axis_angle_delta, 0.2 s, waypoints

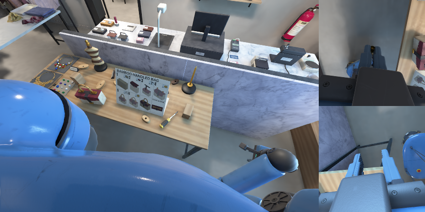R 314 -412 1065, 23 -20 -95, -97 6 -24, 39. L 109 890 1241, 2 12 -99, 99 -16 0, 7. Base. Head 18 60. Camera 94 22 1719, 47 15 -87, 31 -95 0

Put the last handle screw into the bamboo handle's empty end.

right position: 0.0 -0.1 0.0; rotation: 0.92 -0.38 0.10 0.1
left position: 0.0 -0.1 0.1; rotation: 1.00 -0.06 0.04 0.1; gripper: 0.0
base: -0.2 3.2 0.5
head: -0.1 0.0
